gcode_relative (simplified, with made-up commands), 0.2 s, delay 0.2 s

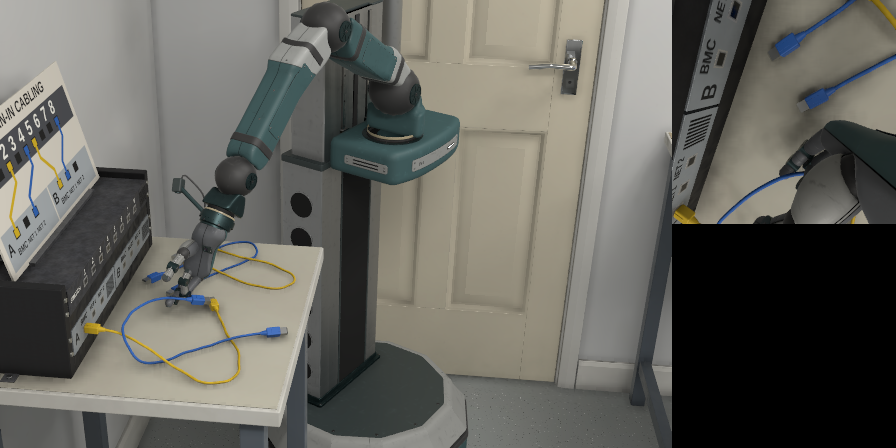R 59 -743 62, 12 -97 -21, -15 19 -97, 29, tips 15 17 124, 15 77 125, 6 44 74. Base. Camera 1160 -1859 949, -50 74 -44, 83 56 1

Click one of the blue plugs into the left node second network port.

G91 G1 X-2.0 Y-3.8 Z-6.8 A6.2 B0.1 C-0.2 S28.5
